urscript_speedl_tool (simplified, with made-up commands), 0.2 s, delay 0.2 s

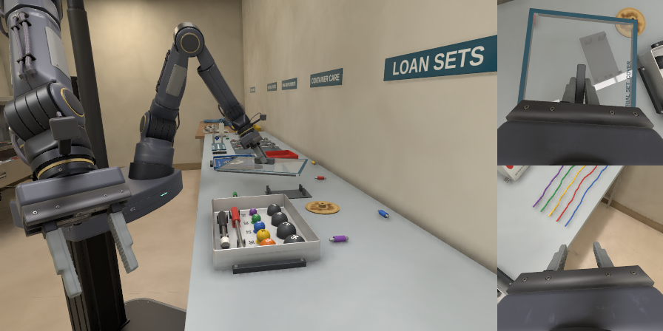R -173 194 294, 44 79 -44, -71 0 -70, 51. L 57 250 1118, 52 84 -16, -31 1 -95, 16. Base. Camera 366, -1 24 97, 100 3 0

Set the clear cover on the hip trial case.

right: speedl(in_tool([0.000, 0.000, 0.000, 0.00, 0.00, 0.00]), a=5)
right: rq_move(137)
left: speedl(in_tool([0.071, 0.198, 0.043, -0.36, -0.01, 0.57]), a=5)
left: rq_move(255)
set_base([0.000, 0.000, 0.00])
